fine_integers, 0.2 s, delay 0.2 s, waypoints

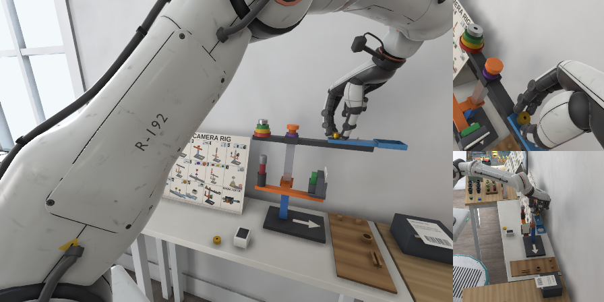R 727 -84 355, -2 3 -100, 66 75 1, 14, tips 12 49 177, 42 78 178, 15 90 177, -14 59 88, -31 57 79. Camera 74 -211 481, 72 62 -31, 65 -76 1
72709,-8396,35498,-10940,-29145,-337,1431,1194,4855,17655,4170,7845,17754,1524,8988,17724,-1423,5924,8804,-3103,5726,7927

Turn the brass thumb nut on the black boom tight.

72715,-8396,35566,-10951,-29140,-335,0,2227,6325,17347,3460,7388,17573,1377,7905,17434,-1430,5922,8779,-3037,5733,7877
